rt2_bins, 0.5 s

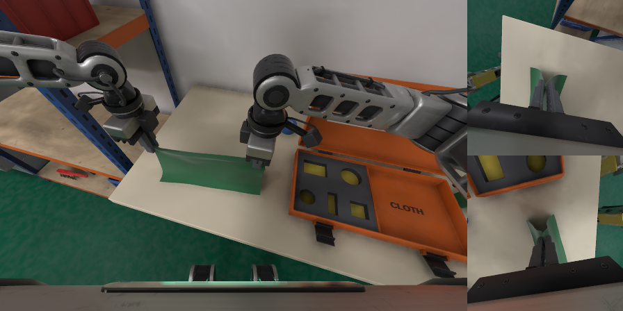R 349 -59 116, 1 0 -100, -97 26 -1, 4. L 401 215 114, 1 0 -100, 97 -26 1, 8. Base. Head 0 54. Camera 113 0 466, 59 0 -81, 0 -100 0

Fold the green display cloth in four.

0 114 129 153 128 128 128 240 114 129 153 128 128 128 242 128 128 128 128 128
